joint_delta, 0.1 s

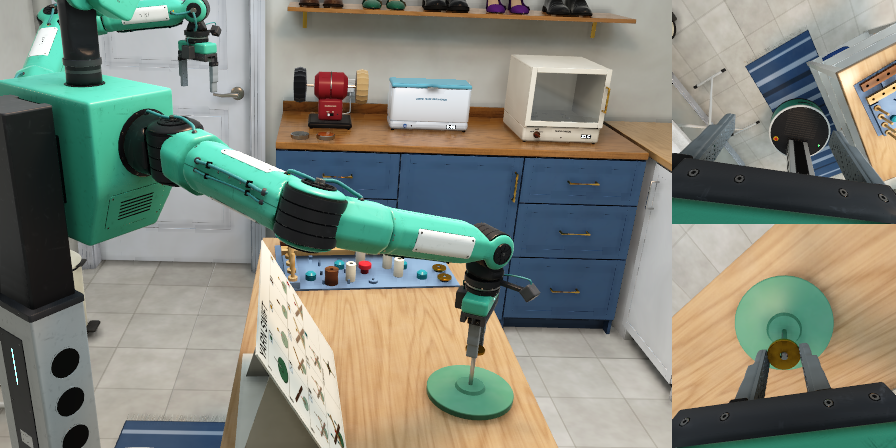R joints 94 104 -111 80 -88 73 -126, 300 -793 111, 0 0 -100, -98 -21 0, 36. L joints 121 43 -103 95 -67 97 -129, 568 251 431, 0 0 -100, 0 -100 0, 110. Torso joints 729. Base. Camera -814 -1265 818, 75 55 -37, 60 -80 4

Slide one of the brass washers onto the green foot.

R493492482492509476498490 L500499500499500500500500 B500500500
